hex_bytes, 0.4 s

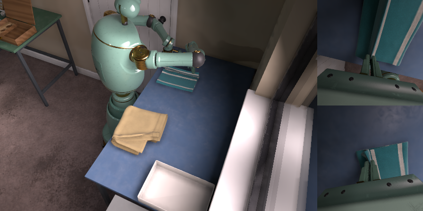R 255 1260 1355, 16 99 -6, -35 0 -94, 5. L 64 1260 1427, -1 100 -1, -35 -1 -94, 5. Base. Camera 1338, 0 77 63, 100 0 0

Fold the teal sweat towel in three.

7D29388E180580B801F107F993D8DD800800800F0E800800800
